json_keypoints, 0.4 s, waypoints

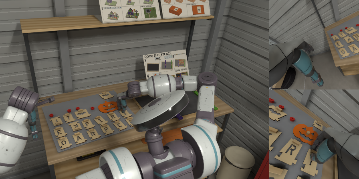R 759 -115 34, 0 0 -100, 100 5 0, 22, tips 21 37 153, 29 80 154, 6 80 154. L 454 476 304, 0 1 -100, -97 -26 0, 119, tips 21 14 152, 30 -130 154, 6 -130 154. Base. Camera -449 439 1021, 75 -40 -53, -44 -90 6
{"right": {"points": [758.9, -114.8, 153.9, 737.7, -116.2, 34.0, 779.7, -114.1, 33.9], "thumb": [21.3, 37.4, 152.6], "index": [29.5, 80.0, 154.4], "middle": [5.5, 79.8, 154.4]}, "left": {"points": [454.2, 475.3, 423.6, 387.1, 458.3, 303.4, 521.4, 494.1, 303.7], "thumb": [21.4, 13.5, 151.9], "index": [29.9, -129.6, 153.6], "middle": [5.8, -130.1, 154.5]}, "base": [0.0, 0.0, 0.000]}

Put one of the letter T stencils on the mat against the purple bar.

{"right": {"points": [759.0, -114.9, 152.3, 743.0, -115.8, 32.3, 775.1, -114.7, 32.4], "thumb": [21.3, 41.6, 153.0], "index": [29.5, 72.8, 154.5], "middle": [5.6, 72.4, 154.4]}, "left": {"points": [454.3, 475.1, 423.6, 387.1, 458.2, 303.5, 521.4, 494.0, 303.7]}, "base": [-0.1, 0.2, 0.000]}
